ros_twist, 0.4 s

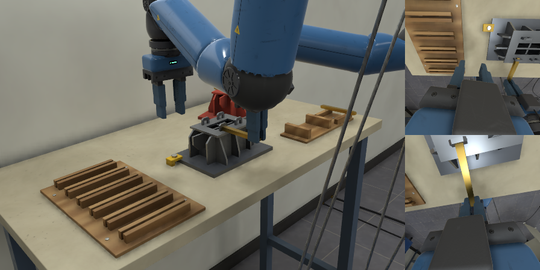R 333 -15 98, 0 0 -100, 0 -100 0, 11. L 451 134 172, 0 0 -100, -17 -99 0, 36. Base. Camera -211 631 438, 70 -62 -37, -68 -74 -4

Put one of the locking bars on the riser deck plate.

right_twist: {linear: {x: 0.096, y: 0.001, z: 0.000}, angular: {x: 0.00, y: 0.00, z: 0.00}}
right_gripper: {position: 0.000}
left_twist: {linear: {x: 0.000, y: 0.000, z: 0.000}, angular: {x: 0.00, y: 0.00, z: 0.00}}
left_gripper: {position: 0.036}
cmd_vel: {linear: {x: 0.000, y: 0.000}, angular: {z: 0.000}}
